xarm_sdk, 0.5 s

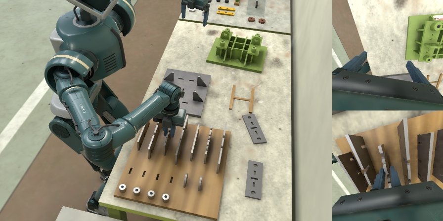R 396 -200 910, 0 1 -100, 100 0 0, 16. L 360 440 1019, -1 1 -100, 93 -36 -1, 110. Base. Camera 589 -1012 1875, -17 68 -71, 97 25 0
right.set_servo_cartesian([396.3, -199.8, 910.4, -179.8, -0.4, 90.2])
right.set_gripper_position(121)
left.set_servo_cartesian([359.5, 439.7, 1019.4, -179.5, -0.3, 68.8])
left.set_gripper_position(850)
base.move(0.0, 0.0, 0.0)

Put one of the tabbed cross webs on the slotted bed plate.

right.set_servo_cartesian([396.3, -199.8, 919.3, -179.8, -0.4, 90.2])
right.set_gripper_position(3)
left.set_servo_cartesian([359.6, 439.5, 1019.6, -179.5, -0.3, 68.8])
